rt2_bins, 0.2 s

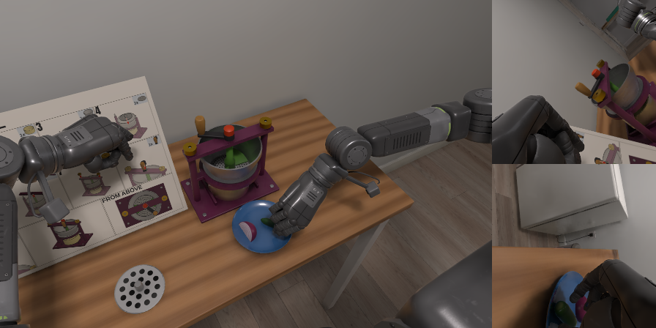R 374 27 29, 40 31 -87, -61 79 0, 17, tips 15 24 124, 15 69 126, 6 43 74, -10 40 66, -21 39 60. L 555 283 201, 32 -39 -87, -17 87 -45, 0, tips 21 -44 80, 18 -48 125, 7 -44 75, -10 -40 66, -22 -39 60. Base. Camera 73 301 666, 57 -34 -75, -48 -87 2

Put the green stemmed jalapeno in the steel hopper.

0 130 130 123 128 128 128 231 128 131 128 128 125 128 128 128 128 128 128 128 128 128 128 128 128 128 128 128 128 255 128 128 128 128 128 128 128 128 128 128 128 128 128 128 128 128 128 128
